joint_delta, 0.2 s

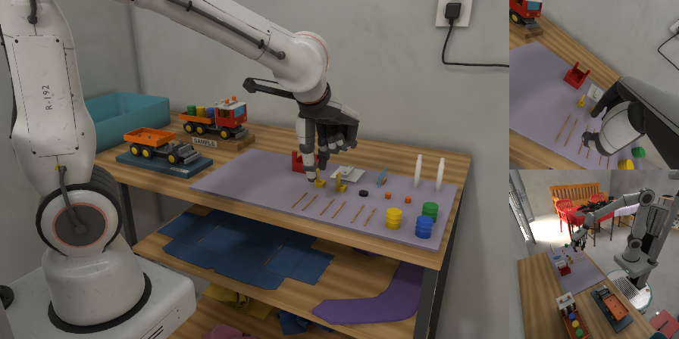R joints 36 -6 125 31 43 -78, 508 -198 102, 3 1 -100, 100 4 3, 20, tips 21 37 177, 22 96 178, 9 62 106, -14 57 94, -30 55 85. Torso joints 375. Base. Camera -258 -545 465, 76 51 -40, 55 -84 -3

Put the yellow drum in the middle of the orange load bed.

R561551451512536422501t500500500i499500500m500500500r500500500l500500500 B500500500
